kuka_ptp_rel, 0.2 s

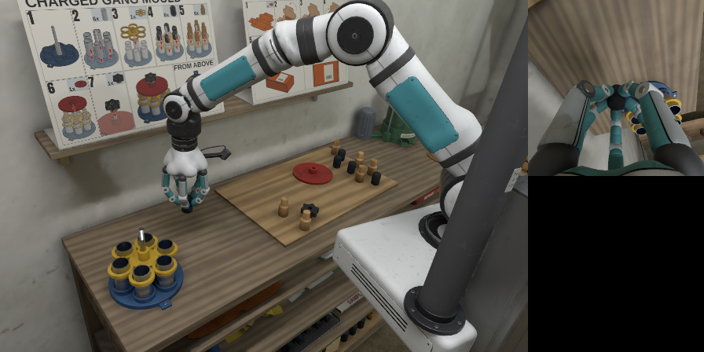R joints -43 40 85 0 54 -76, 505 420 146, 0 0 -100, -49 87 0, 24, tips 0 -19 147, 18 -6 147, 12 16 146, -12 16 146, -18 -6 147. Torso joints 740. Base. Camera -305 629 723, 76 -40 -52, -42 -90 7

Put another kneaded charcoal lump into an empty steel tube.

PTP_REL {A1 -4.10, A2 2.14, A3 -6.59, A4 -0.25, A5 4.49, A6 -4.87}
GRIP(9.5)
